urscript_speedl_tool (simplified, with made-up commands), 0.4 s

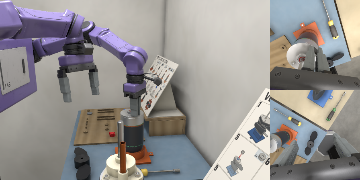R -163 200 686, 13 98 -12, -66 0 -75, 94. L 3 321 850, 0 100 0, -47 0 -88, 10. Base. Camera 535, 0 26 97, 100 0 0

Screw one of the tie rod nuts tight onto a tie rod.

right: speedl(in_tool([0.000, 0.000, 0.000, 0.00, 0.00, 0.00]), a=5)
right: rq_move(0)
left: speedl(in_tool([-0.006, 0.018, 0.000, 0.00, -0.02, 1.98]), a=5)
left: rq_move(235)
set_base([0.000, 0.000, 0.000])
